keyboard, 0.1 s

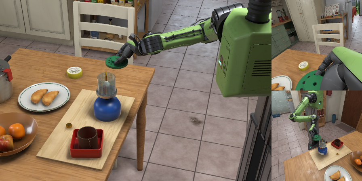R -70 808 1432, -71 71 2, 3 -1 100, 26, tips 15 18 124, 15 74 125, 6 45 63, -10 43 56. Base. Camera 1086, 1 56 83, 100 -1 0

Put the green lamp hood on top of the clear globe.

> s1 x15
